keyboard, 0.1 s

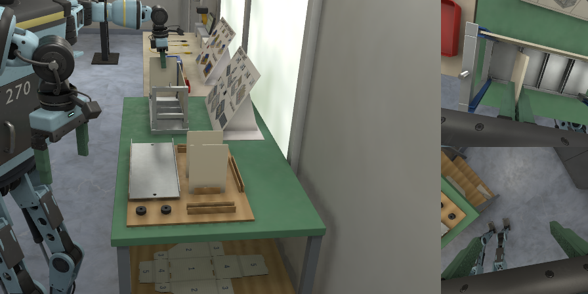R -279 445 781, 0 100 0, -31 0 -95, 110. L -210 574 1883, 9 100 2, 16 0 -99, 2. Base. Camera 772, 2 45 89, 100 -5 0

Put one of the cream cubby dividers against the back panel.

L> d3 f4 s2 x2
